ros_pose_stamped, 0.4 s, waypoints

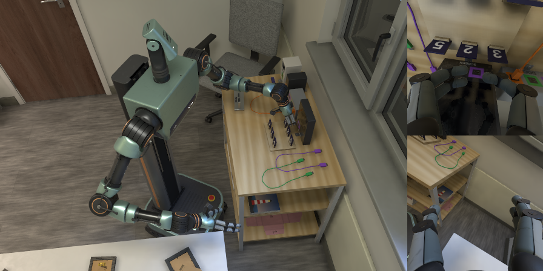R 447 -247 142, 61 62 -49, 79 -47 38, 126, tips 0 -75 146, 12 74 147, -12 74 147. L 506 438 97, 31 14 -94, -58 81 -7, 23, tips 0 21 130, 12 -19 131, -12 -20 131. Base. Camera 763 -859 1558, -34 54 -77, 89 45 -8
right_pose: {position: {x: 0.4471, y: -0.2470, z: 0.1415}, orientation: {x: -0.700, y: -0.506, z: -0.496, w: 0.085}}
right_gripper: {position: 0.1261}
right_thumb: {thumb_x: 0.0000, thumb_y: -0.0749, thumb_z: 0.1456}
right_index: {index_x: 0.0115, index_y: 0.0736, index_z: 0.1467}
right_middle: {middle_x: -0.0115, middle_y: 0.0736, middle_z: 0.1467}
left_pose: {position: {x: 0.5061, y: 0.4383, z: 0.0967}, orientation: {x: -0.304, y: 0.937, z: 0.019, w: 0.171}}
left_gripper: {position: 0.0233}
left_thumb: {thumb_x: 0.0000, thumb_y: 0.0207, thumb_z: 0.1296}
left_index: {index_x: 0.0115, index_y: -0.0192, index_z: 0.1307}
left_middle: {middle_x: -0.0115, middle_y: -0.0201, middle_z: 0.1307}
base: {forward: 0.0000, left: 0.0000, turn_left: 0.000}

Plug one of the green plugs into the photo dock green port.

right_pose: {position: {x: 0.4465, y: -0.2469, z: 0.1418}, orientation: {x: -0.700, y: -0.507, z: -0.496, w: 0.085}}
left_pose: {position: {x: 0.5054, y: 0.4384, z: 0.0970}, orientation: {x: -0.304, y: 0.937, z: 0.018, w: 0.171}}
left_gripper: {position: 0.0231}
left_thumb: {thumb_x: 0.0000, thumb_y: 0.0215, thumb_z: 0.1296}
left_index: {index_x: 0.0115, index_y: -0.0191, index_z: 0.1308}
left_middle: {middle_x: -0.0115, middle_y: -0.0202, middle_z: 0.1308}
base: {forward: -0.0077, left: -0.0182, turn_left: -0.232}
